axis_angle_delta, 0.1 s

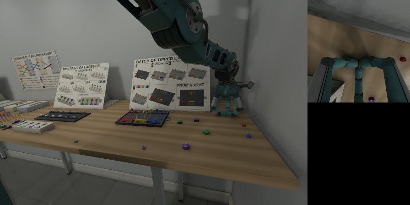R 609 288 -3, 6 -3 -100, -74 -68 -2, 6, tips 0 -12 135, 9 5 136, -10 6 135. Base. Camera 195 -172 255, 20 93 -30, 97 -24 -10

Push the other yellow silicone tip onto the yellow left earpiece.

position: 0.0 -0.1 -0.2; rotation: -0.97 0.05 0.22 0.1; gripper: 0.0; thumb: 0.0 0.2 -0.2; index: -0.3 -0.2 -0.3; middle: 0.4 -0.2 -0.2
base: 0.0 0.0 0.0
